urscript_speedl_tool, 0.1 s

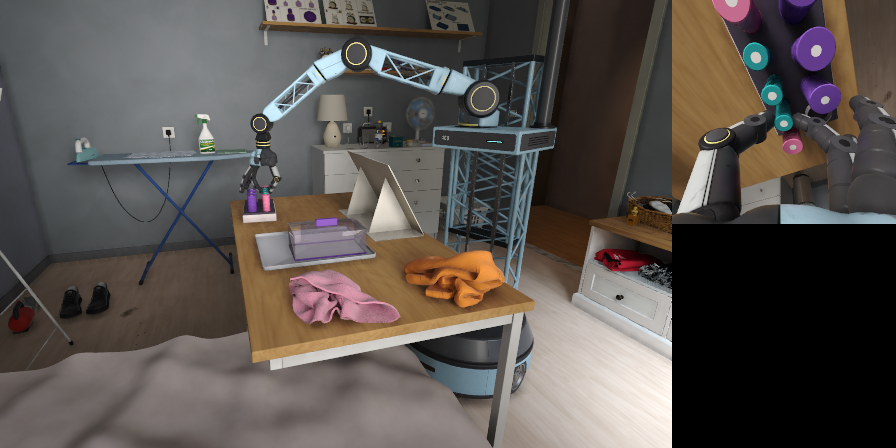R -312 358 1637, -2 100 2, -98 -3 19, 19, tips 0 -23 175, 30 94 177, 0 20 177, -30 100 175. Base. Camera 1223, 0 30 95, 100 0 0

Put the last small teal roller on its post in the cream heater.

speedl(in_tool([0.000, 0.000, 0.000, 0.00, 0.00, 0.00]), a=5)
rq_move(232)
set_thumb([0.000, -0.070, 0.020])
set_index([0.000, 0.000, 0.000])
set_middle([0.000, 0.080, 0.030])
set_ring([0.000, 0.000, 0.000])
set_base([0.000, 0.000, 0.00])
